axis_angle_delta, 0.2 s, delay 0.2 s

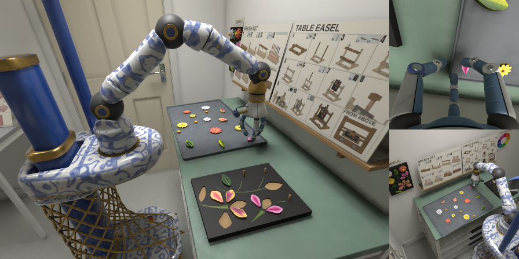R 603 -66 64, 0 0 -100, 30 96 0, 34, tips 0 -25 147, 22 13 147, -22 12 146. Base. Camera 260 -673 470, 14 86 -49, 98 -20 -6

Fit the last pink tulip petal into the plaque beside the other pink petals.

position: 0.8 3.1 -0.6; rotation: 0.00 0.01 1.00 1.0; gripper: 3.4; index: 0.1 0.0 0.0; middle: 0.0 0.0 0.0
base: 0.0 0.0 0.0
